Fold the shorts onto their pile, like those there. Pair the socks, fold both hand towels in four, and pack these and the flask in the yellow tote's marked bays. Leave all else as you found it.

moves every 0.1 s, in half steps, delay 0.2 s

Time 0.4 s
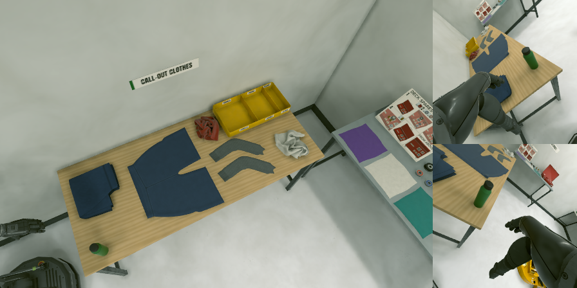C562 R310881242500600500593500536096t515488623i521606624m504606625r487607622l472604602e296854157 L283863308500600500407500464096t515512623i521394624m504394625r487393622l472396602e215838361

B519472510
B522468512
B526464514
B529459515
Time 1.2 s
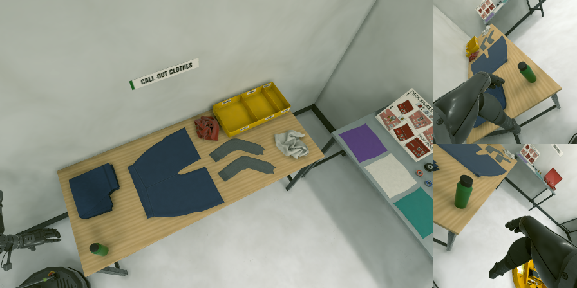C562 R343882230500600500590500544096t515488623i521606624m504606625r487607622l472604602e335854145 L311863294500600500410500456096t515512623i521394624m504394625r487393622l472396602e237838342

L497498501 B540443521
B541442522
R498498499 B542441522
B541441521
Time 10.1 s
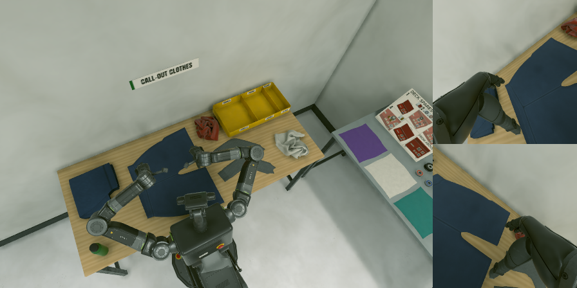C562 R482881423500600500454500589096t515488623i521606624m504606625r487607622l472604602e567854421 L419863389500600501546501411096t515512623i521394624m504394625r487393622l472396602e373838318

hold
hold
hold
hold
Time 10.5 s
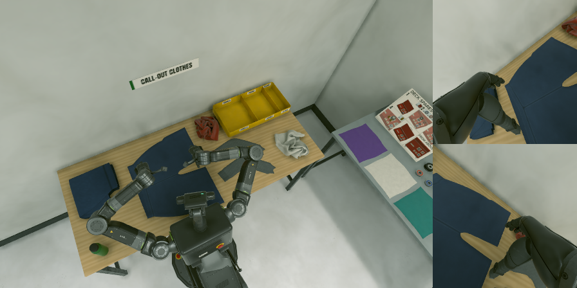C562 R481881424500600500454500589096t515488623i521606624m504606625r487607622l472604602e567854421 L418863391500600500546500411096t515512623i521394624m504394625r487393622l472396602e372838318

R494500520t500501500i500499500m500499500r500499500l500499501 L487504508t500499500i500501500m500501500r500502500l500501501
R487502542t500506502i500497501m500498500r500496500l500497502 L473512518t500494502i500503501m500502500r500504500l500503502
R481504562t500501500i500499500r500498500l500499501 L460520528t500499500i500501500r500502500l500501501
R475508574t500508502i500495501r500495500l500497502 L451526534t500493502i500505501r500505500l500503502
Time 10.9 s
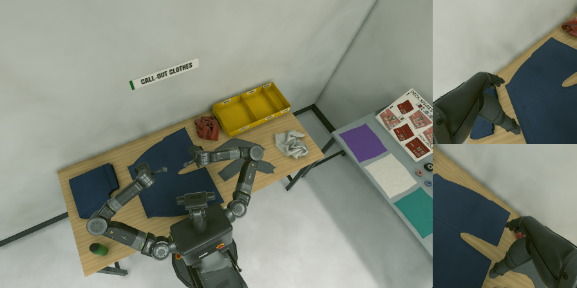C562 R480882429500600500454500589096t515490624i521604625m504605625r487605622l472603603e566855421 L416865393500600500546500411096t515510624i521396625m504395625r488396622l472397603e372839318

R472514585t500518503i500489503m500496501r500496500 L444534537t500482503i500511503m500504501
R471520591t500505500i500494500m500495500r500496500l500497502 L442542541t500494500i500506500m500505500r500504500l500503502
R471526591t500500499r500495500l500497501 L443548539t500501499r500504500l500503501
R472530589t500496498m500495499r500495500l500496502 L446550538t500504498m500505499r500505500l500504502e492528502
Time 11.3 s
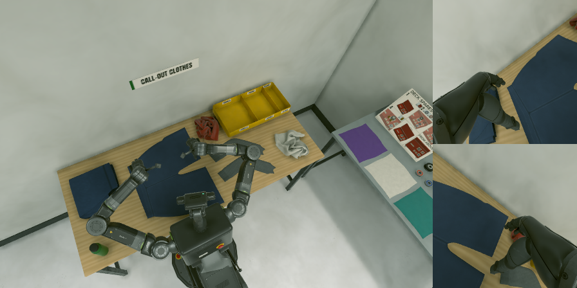C562 R474885446500600499454501589080t515503626i521595627m504601626r488600622l472600605e562858423 L404872401500600500546499411080t515497626i521405627m504399626r488400622l472400605e369846318

R472534585t500501500i500497500m500495500r500495500l500497502 L448552538t500499499i500503500m500505500r500505500l500503502e492524502
R474536579t500504500i500494500m500495500r500495500l500496502 L454554537i500506500m500505500r500505500l500504502
R475540574t500504500m500495500r500495500 L458558534t500495500m500505500r500505500
R476544573i500496500m500495500r500495500l500495502 L460560531t500495500i500504500m500505500r500505500l500504501
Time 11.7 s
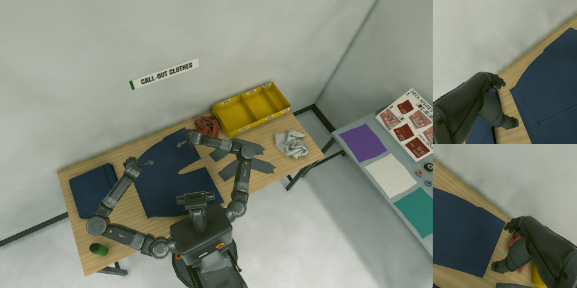C562 R469891463501600499454501589080t515500625i521594625m504596625r488594622l472594607e554862425 L394882409500600500546499411079t515500624i521406625m504404625r488406622l472406607e368852319

R476546568t500503500i500495500m500495500r500495500 L463562531t500495500i500505500m500505500r500505500l500504501
R477550567t500504500i500495500m500495500r500495500l500494500 L465564532t500495500i500505500m500505500r500505500l500505501
R477550564i500495500m500495500r500495500l500497500 L470566531t500495500i500505500m500505500r500505500l500504500
R477552559t500503500i500495500m500495500r500495500l500497499 L474568528t500495500i500505500m500505500r500505500l500505500e504526519
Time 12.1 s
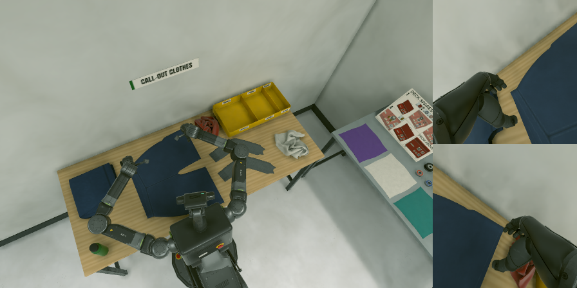C562 R463901478501600499454501589069t515505625i521587625m504590625r488587622l472589609e546867427 L385896416500600500546499411067t515494624i521413625m504411625r488412622l472411609e367859321

R478554555t500503500i500496500m500495500r500496500l500498500 L475570527t500496500i500504500m500505500r500504500
R480556552t500504500m500495500 L478570526t500497500m500505500
R483562544t500504500 L483572522t500492500i500504500m500502500
R486560536t500504500 L488568518t500499500i500501500m500502500
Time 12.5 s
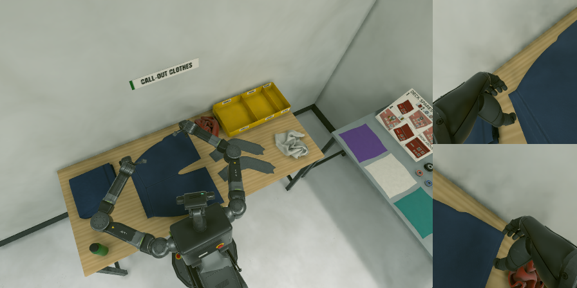C562 R459913491501600499454501589059t515509625i521581625m504583625r488582622l472584609e534872426 L379911422500600500546500411056t515488624i521419625m504417625r488418622l472417609e368865325

R490552527t500507500i500495500m500498500 L491556513
R493540517t500501500i500499500m500499500 L494542508
R497522508i500501500 L498522503t500501500i500499500
hold
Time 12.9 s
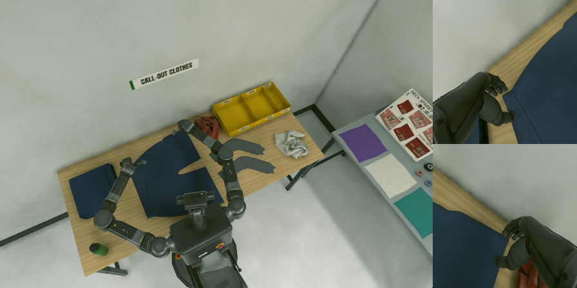C562 R455926499500600499454501589049t515515625i521578625m504580625r488581622l472583609e526877425 L376925427500600500546500411052t515486624i521420625m504419625r488419622l472417609e368871327

hold
hold
hold
hold
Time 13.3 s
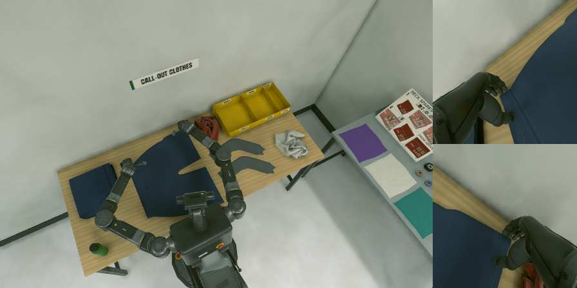C562 R455927500500600500454500589052t515513625i521580625m504580625r488581622l472583609e525877424 L376926427500600500546500411052t515487624i521420625m504420625r488419622l472417609e368872327

L503496499
R502496497 L504494498
hold
R502496497
hold
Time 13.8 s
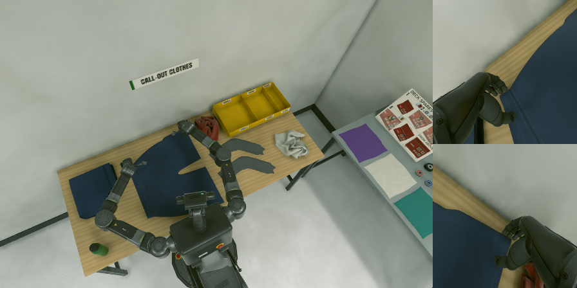C562 R455927499500600500454500589052t515513625i521580625m504580625r488581622l472583609e525877424 L376926427500600500546500411052t515487624i521420625m504420625r488419622l472417609e368872327

hold
R502504497 L501506498e501496506
R502510497 L501514498
R502516497 L503516499
R501514498 L503516499
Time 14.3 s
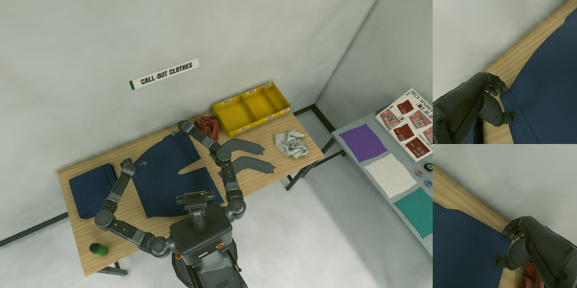C562 R455929499500600500454500589052t515513625i521580625m504580625r488581622l472583609e525878425 L376928427500600500546500411052t515487624i521420625m504420625r488419622l472417609e368871327

R502516497 L501518498
R502512497 L501516498
R503506499 L501508498
hold
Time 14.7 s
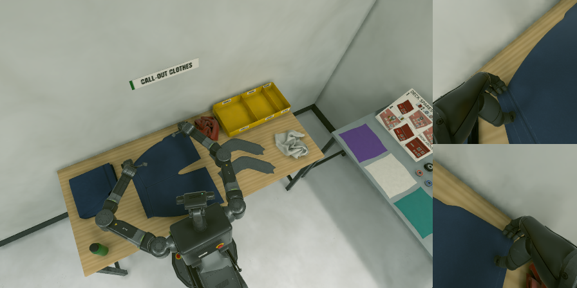C562 R455932499500600500454500589052t515513625i521580625m504580625r488581622l472583609e525880424 L376932427500600500546500411052t515487624i521420625m504420625r488419622l472417609e369873328

Rm500501500 L501504498
hold
R502502497t500503500i500498500m500499500r500498500l500498500 Lt500498500i500502500m500502500r500503500l500502500
Rt500509499i500496500m500498500r500494500l500493500 L502504497t500491499i500504500r500506500l500506500
R503504495t501519497i500490499m500495499r500494500 L503504495t501480497i500510499m500505499r500506500
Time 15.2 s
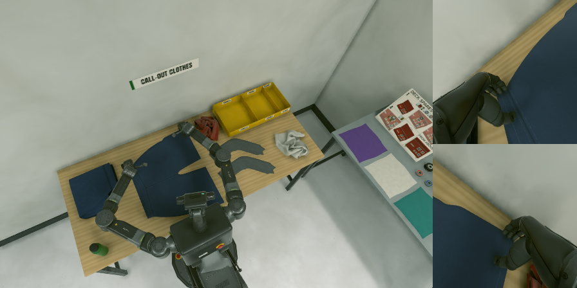C562 R455932499500600500454500589052t515513625i521580625m504580625r488581622l472583609e525880424 L376932427500600500546500411052t515487624i521420625m504420625r488419622l472417609e369873328

R504504493t502532492i500483497m500491498r500495500l500495500 L504504493t502467492i500516497m500509498r500504500l500504500
Rt503534489i499481496m500488498r500495500l500496500 L503504492t503464488i499520495m500512498r500505500l500504500
R506502494t502520493m500490499r500493500l500494500 L503504492t502478493i499515497m500510499r500507500l500506500
Rt500504499i500494499r500493500l500493500 L503500492t501494499i500508499r500507500l500507500
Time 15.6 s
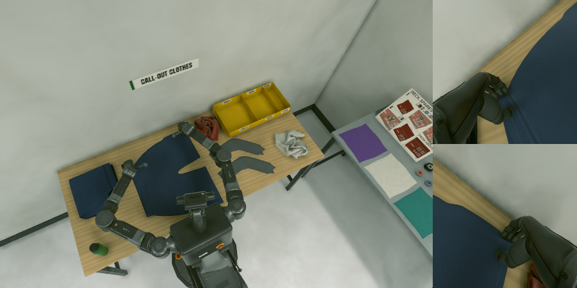C562 R455933498500600500454500589008t517544618i521563623m504570623r488573622l472575609e526880425 L377932426500600500546500411008t517456618i521435623m504430623r488426622l472424609e368874327

R506500492t499495503i500499500m500499501r500497500l500497500 L503500492t500504503i500503500m500501501r500503500l500503500
R504500493t498485506i501504502m500502502r500501500l501500500 L503502492t499515506i500498501m500498502r500499500
R504500493t498479506i501507502m500504502l500503500 L503502492t498521506i500494502m500496502l500498500
R504500493t499485504i500506502m500502502r499500500l500500499 L503502492t498517505i501496502m500499502r500501500l501500500
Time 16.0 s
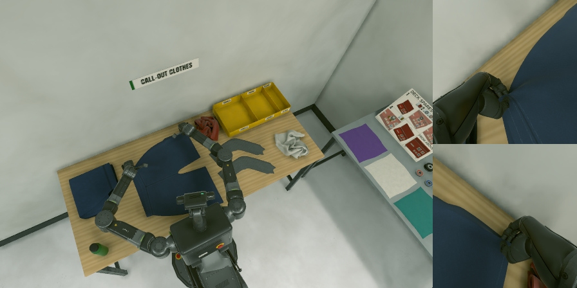C562 R456933498500600500454500589005t517544619i520562623m504565623r488568622l472569609e528880425 L377932425500600501546500411005t517455619i521437624m504434623r488432622l472430609e368874326

R504502493t499490503i500504502r500499500l500499500 L503504492t499513502i501497501r500501500
R503502495t500497502i500500501m500499501r500497500l500497500 Lt499504501i500501500r500503500l500503500
R504504493t500504500i500498500m500499500r500494500l500495500 L504506493t500497500m500501500r500506500l500506500
R504504493t501516495i500491497m500495498r500494500l500494500 L506506492t501485497i500507499m500503499
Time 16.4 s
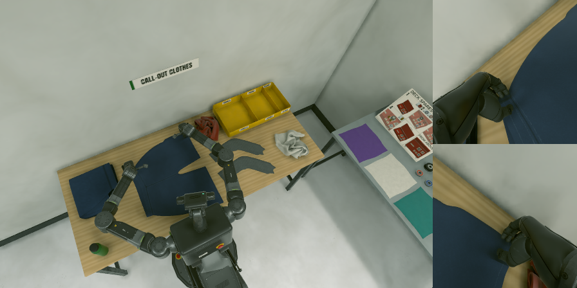C562 R456932497500600500454500589024t515528624i521567626m504568625r488568622l472569609e529880425 L377932424500600501546501411025t515473624i521433625m504432625r488432622l473430609e368874326

R504504493t503527490i499485495m500491497r500495500l500495500 L504506491t503473491i500513496m500507497
R503504492t503530486i499484494m500491497 L503504492t505465483i499519493m500510496l500502500
R503500492t503523488i500487495m500492498 L503502492i499516494m500509497r500502500l500502500
R504500493t503523488i500485495r500499500l500498500 L503502492t503478488i499517494r500502500l500502500
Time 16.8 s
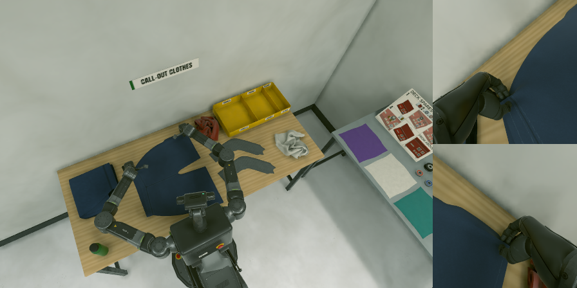C562 R457933496500600500454500589002t516544620i520559623m504562623r487561622l472563609e531880425 L378932424500600501546501411003t516456620i521440624m504437623r488438622l473435609e367874325

R506500494t503523487i500484494m500492497r500498500 L503502492m500507498r500502500l500502500
R504500493t503524487i499482493m500491497r500497500l500497500 L503504492t503478488i499519493m500508498r500503500l500503500
R504502493i498481493m501490497r500497500 L504504491i499520492l500503500
R503502492t503524486i498481493l500498500 Lt504477487i500521492m500509497r500503500
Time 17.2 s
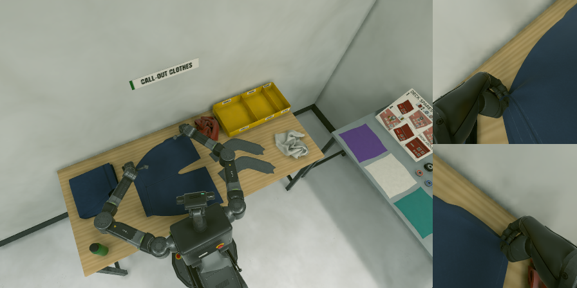C562 R457932495500600500454500589000t517546620i522560624m504561624r487559622l472561609e532880426 L378932423500600501546501411000t516453619i521439625m504439623r488440622l472438609e367874324

R504502493t503524486i499480492m501491497r500498500l500498500 L503504492l500502500
R504502493t503525486i500479492 L503504492
Rm500491496 Lt503476486i497522491m501509496r500501500l500502500
Rt503524486m500491496r500499500l501499500 Lt502476486m501509497r500501500
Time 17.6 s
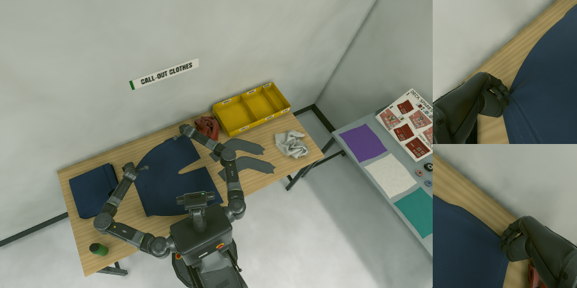C562 R458932494500600500454500589000t517547620i521560625m504559624r488556622l472558609e533880426 L379932422500600501546501411000t518452620i523439625m504441624r488443622l472441609e367874324

Rt503524486i498478491m500491496r500498500l500498500 Lr500501500
Rm501491496l500498500 Lt504476486i500523491r500501500l500501500
Rt503524486 Lt505475486r500501500
Ri491480492m501491497r500499500l500499500 Lr500501500
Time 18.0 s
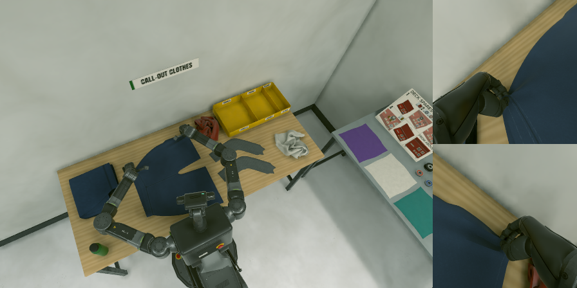C562 R458932494500600500454500589000t518549619i527559625m504557624r487554622l472556609e534880426 L379932422500600501546501411000t515452620i519439625m504442624r488444622l472443609e367874324

Ri490481492 Li503524490m501508496l500501500
Rt502523486i493479491m500491496r500499500 Lt506475485m501509496r500501500
Rt503523486i497477490l500499500
Rm501490496r500499500
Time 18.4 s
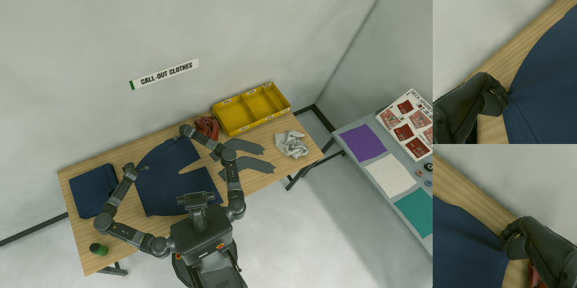C562 R458932494500600500454500589000t518550619i525560626m504556624r488553622l472555609e533880426 L379932421500600501546501411000t514452620i517438625m504442624r488446622l472444609e367874324

Rt502524486i491479491
hold
R504500498500500500500i495477490r500499500l501499500 L501502496
R506488494t503524485i496475489m500490495 L502494494499500502500
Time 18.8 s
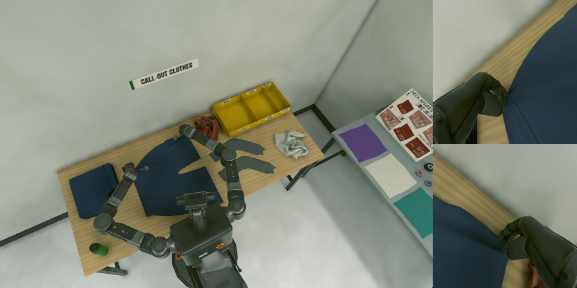C562 R458932494500600500454500589000t517551619i524560626m504556625r488552622l472554609e533880426 L379932421500600501546501411000t514452620i517438626m504442624r488446622l472444609e367874324

R509472489502500501500 L504484491502500501500
R509454482505500503500m501490495 L506472487503500502500
R513444477506500502500r500499500l500499500 L507464486505500503500
R513440473506500502500m501493497 L507464486505500503500
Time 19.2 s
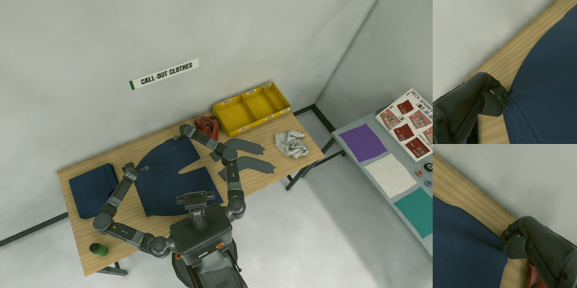C562 R459927492499600502454498589000t519551620i525561627m503553623r488551622l473553609e538878426 L380929420499600502545502411000t514452620i517438626m504442624r488446622l472444609e366873322

R515444469505500503500 L508468484506500502500
R518446466507500504500 L508472484508500503500e496486485
R520448463507500504500t501525485i495474489 L509474482507498504500
R521448461505500503500 L509474482507500504500
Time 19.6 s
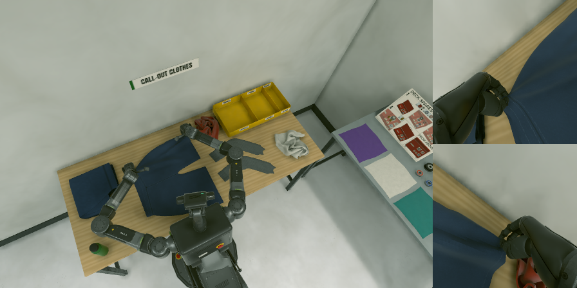C562 R461917487497600506454493589000t519551620i525561627m504552623r488551622l473553609e547873427 L381923418498600506545506411000t514452620i517438626m504442624r488446622l472444609e365870318

R522450459505500503500 L509476479507500504500
R523450455507500504500i499472488m501493496 L509478479508500503500
R525454452508500503500 L511480481508500503500
R526456450506500502500 L511482481507500504500
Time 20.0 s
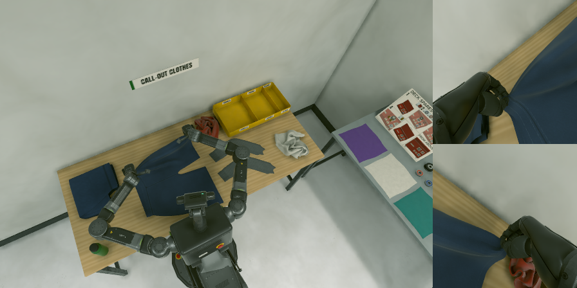C562 R466905478494599512455487588000t518552620i520562627m503552624r488551622l473553609e556870426 L383918414494599512545513412000t514452620i517438626m504442624r488446622l472444609e364869314

R526460450505500503500 L511482481505500503500
R525466452505500503500 L511486481505500503500
R523470458505500503500 L509490482506500502500
R519476464 L507496486503500502500
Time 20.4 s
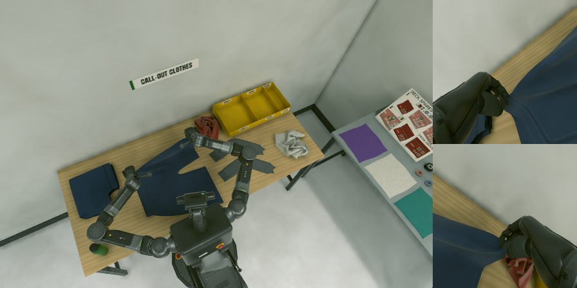C562 R471898469492598516456482588000t519552620i522562627m504552624r488551622l473553609e564867424 L384915411492598516545518412000t514452620i517438626m504442624r488446622l472444609e363869310

R512486474502498501500 L505498489502500501500
R506492487 L503498495502500501500
hold
hold
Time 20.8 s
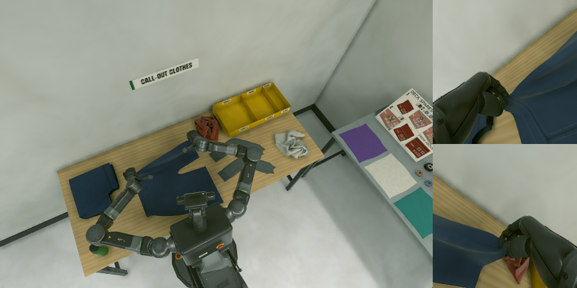C562 R474894462490598519455479587000t519552620i522562627m504552624r488551622l473553609e568866422 L386914408491598518545521413000t514452620i517438626m504442624r488446622l472444609e362869308

hold
hold
hold
hold
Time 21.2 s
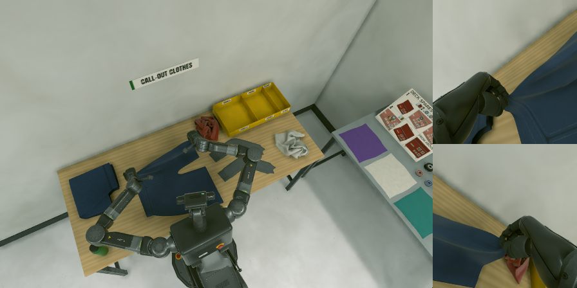C562 R474894462490598518455479587000t519552620i522562627m504552624r488551622l473553609e568866422 L386914408491598518545521413000t514452620i517438626m504442624r488446622l472444609e362869308

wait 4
B493500500
B481500499
B466500499
B454500499
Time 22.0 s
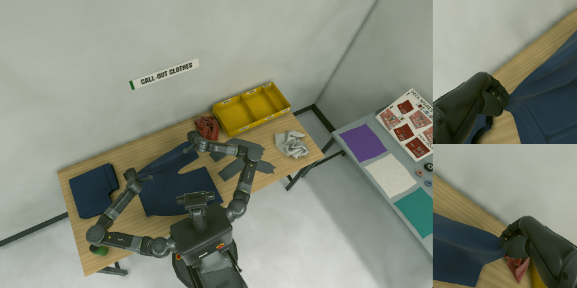C562 R475895461490598518455480587000t519552620i522562627m504552624r488551622l473553609e570866419 L387915406491598518545520413000t514452620i517438626m504442624r488446622l472444609e364869305

B445500499
B441500498
R499502502 B441500498
B446500498
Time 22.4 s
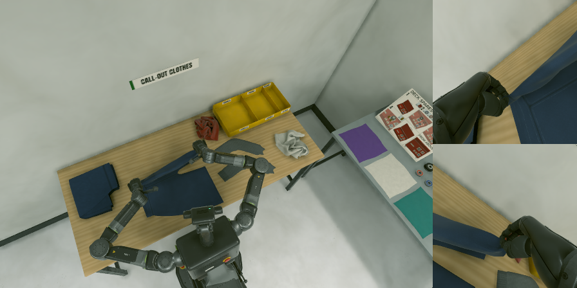C562 R487893439490598519456479587000t519552620i522562627m504552624r488551622l473553609e581866399 L398914385490598519544521413000t514452620i517438626m504442624r488446622l472444609e374869285

B454501499
B464501499
B478500499
hold
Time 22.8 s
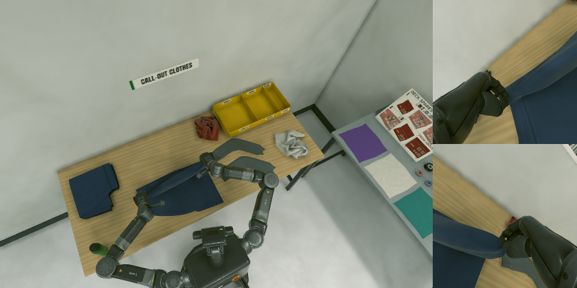C562 R497894419490598519456479587000t519552620i522562627m504552624r488551622l473553609e590866380 L409914366491598519544521413000t514452620i517438626m504442624r488446622l472444609e383869268

hold
hold
hold
hold
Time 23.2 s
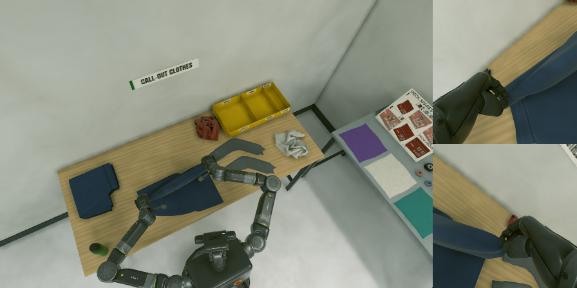C562 R497895420490598518456479587000t519552620i522562627m504552623r488551622l473553609e591866379 L408915367491598518544520412000t514452620i517438626m504442624r488446622l472444609e384869266

hold
hold
hold
hold
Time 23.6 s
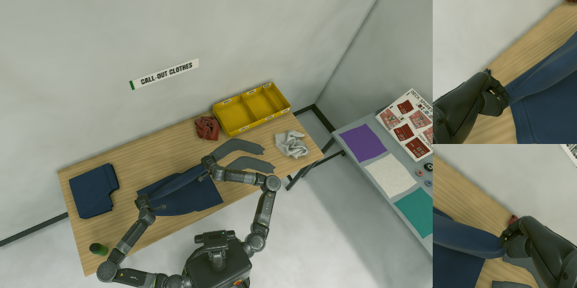C562 R498894419490598519456479587000t519552620i522562627m504552624r488551622l473553609e591866378 L409914366491598519544521413000t514452620i517438626m504442624r488446622l472444609e384869266

hold
hold
hold
hold
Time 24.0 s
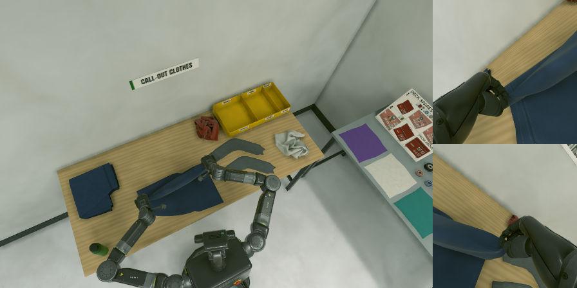C562 R498894419490598519456479587000t519552620i522562627m504552623r488551622l473553609e591866378 L409914366491598518544521413000t514452620i517438626m504442624r488446622l472444609e384869266

hold
R505504489 L502498497503500502500
R511508476500498500500 L502500494505500503500
R518516466500496500500 L503504492508500503500
R522520459502494501500 L504506491511498505500
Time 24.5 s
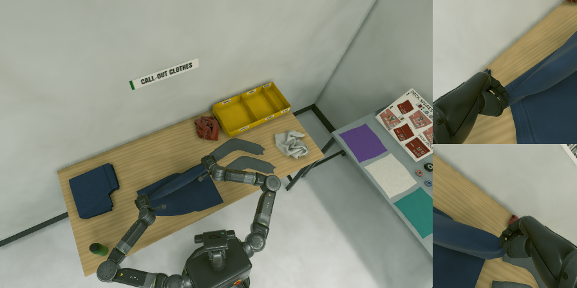C562 R498895418490598518456479587000t519552620i522562627m504552624r488551622l473553609e592867378 L409914366490598520544522413000t514452620i517438626m504442624r488446622l472444609e384870266

R524526453502494501500 L505508489513498506500
R523530451500494500500 L503508488513500506500
R523534451500494500500 L502510489513500506500
R523534451500494500500 L504512491514498507500
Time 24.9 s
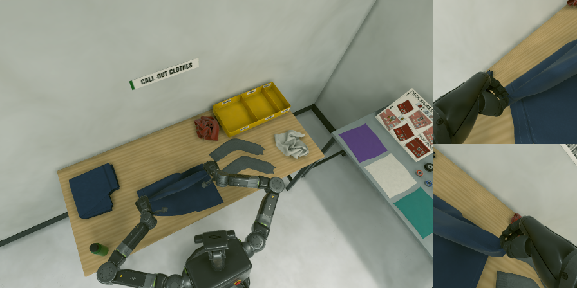C562 R502900410489598519453478585000t519552620i522562627m504552623r488551622l473553609e599870375 L409916365486595527543530415000t514452620i517438626m504442624r488446622l472444609e384872263

R523536451500494500500 L504512491514498507500
R524538453500494500500 L504512491513500509500
R522540457500494500500 L503514492512500508500
R520540458 L503516492513500506500
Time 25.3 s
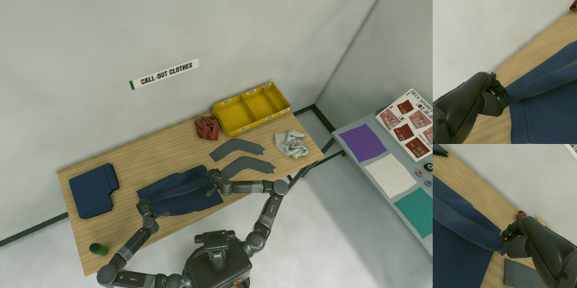C562 R508909398488597519448478583000t519552620i522562627m504552623r488551622l473553609e606873372 L410919363480591537541542419000t514452620i517438625m504442624r488446622l472444609e384876260

R520542458500496500500 L502518494513500506500
R519544460500496500500 L503520492513500506500
R517544463500496500500 L503518492511500505500
R517542468500496500500 L502518494511500505500
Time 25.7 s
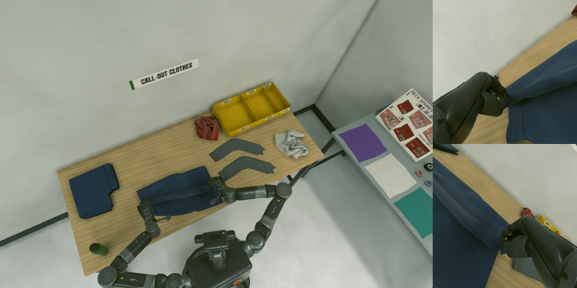C562 R511917391487597519446477581000t519552620i522562627m504552623r488551622l473553609e611877368 L410922362477587544540550423000t514452620i517438625m504442624r488446622l472444609e384881259

R512532474 L502514497508500506500
R508524481498498499500 L502510497505500503500
R505512489 L501504498503500502500
Le499496502
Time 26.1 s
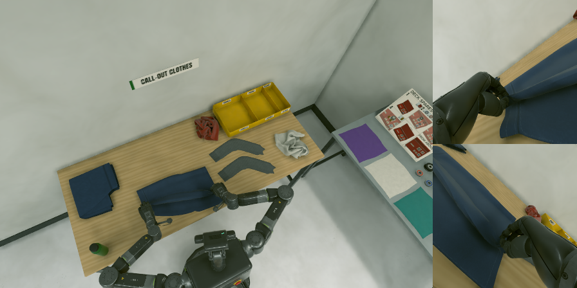C562 R514925385487597518444477580000t519552620i522562627m504552623r488551622l473553609e613880366 L410926362474583550538556427000t514452620i517438625m504442624r488446622l472444609e384884258

hold
L501498498
hold
R501500498
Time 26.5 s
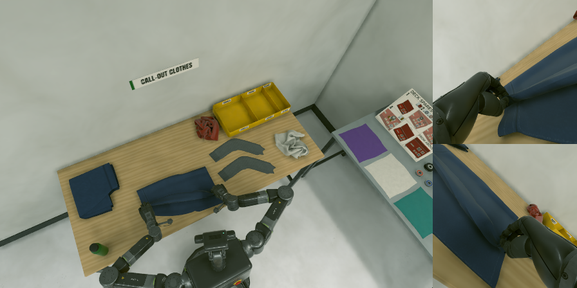C562 R514926384487598518444478580000t519552620i522562627m504552623r488551622l473553609e614880366 L410927362473582551537557427000t514452620i517438625m504442624r488446622l472444609e384883258

R502502497 L502498494
R506506492 L504500491
R508508488 L506502487
R508510488502500501500m501493497 L507504486t505477487i503523491m501508497
R505508489t500516491i498477491m501495498r500501500l500501500 L506502487t505480489i503521492m501507497
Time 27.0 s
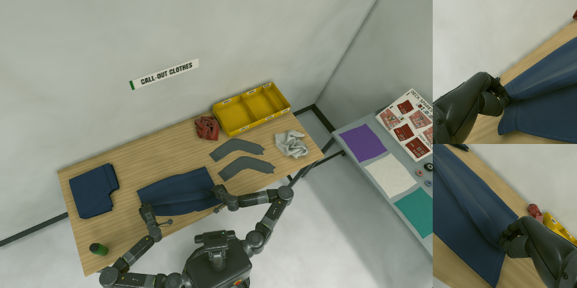C562 R515928383487598518444478580000t519552620i522562627m504552623r488551622l473553609e614881366 L411927361474582551537557427000t514452620i517438625m504442624r488446622l472444609e384884257

R504504491t498498500i498487496m500501500r500505500l500505500 L505500489t503482490i500520492
R504500493t496484504i498496498m500507501r500508500l500508500 L504500493t501489495i496514495m500505498r500499500l500499500
R503498495t496484504i498495498m500505501r500506500l500506500 L503500495t500503501i497506498m500501500r500496500l500495500
R502498497t496480504i500502499m500510502r500508500l500507500 L502498497t500516504i499498500m500495501r500491500l500492500
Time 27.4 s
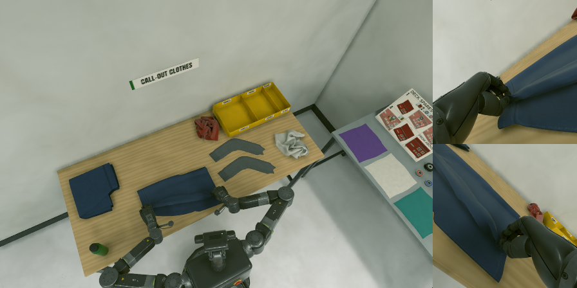C562 R516929381486597518444477580000t518546621i521561626m504554624r488555621l473557609e615882365 L412928358473582551537557427000t516452620i522440626m504442625r488446622l472444609e384884256

R502498497t498488502m500506501l500506500 Lt500517504i500497500m500495501l500493500
Rt500496500i500504499 Lt500516503i500495500m500495500l500495500
Ri500502500 Lt500506501i500498500m500498500
Ri500501500 Lt500501500
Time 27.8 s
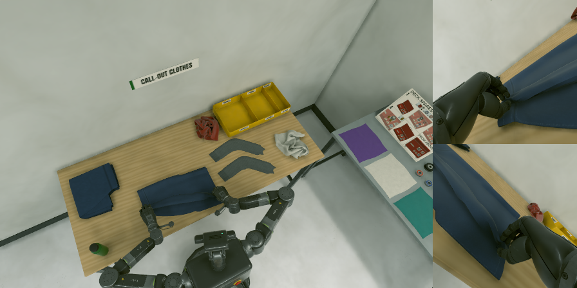C562 R516929381487597518444477580019t514529625i521562625m504563626r488563621l473565609e615882365 L412928358473582551537557427017t515469625i521438625m504437626r488437622l472436609e384884256

Rt500498500i500503501m500502500r500503500l500503500 Lt500500499i500498500m500498500r500497500l500497500
Rt500497500i500503500m500503500r500504500l500504500 L502498497t500502500i500497500m500497500r500496500l500496500
R499498497l500503500
hold
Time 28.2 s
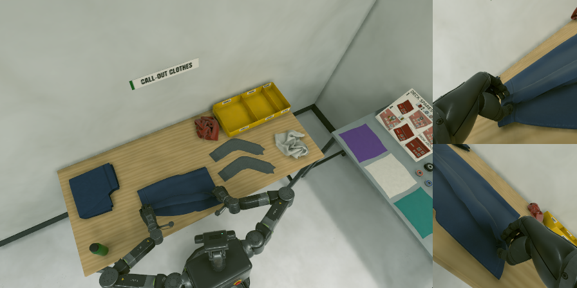C562 R516929381487597518444477580023t515528624i521566625m504565626r487566622l473568609e615882365 L412928358473582551537557427022t515472624i521435625m504435625r488434622l472432609e384884256

Rt500498500i500502500m500502500r500502500l500502500 Lt500502500i500498500m500498500r500498500l500498500
R501498498t500496500i500504500m500504500r500504500l500504500 L499496497t500504500i500496500m500496500r500496500l500497500
Rr500503500l500503500
L501496498
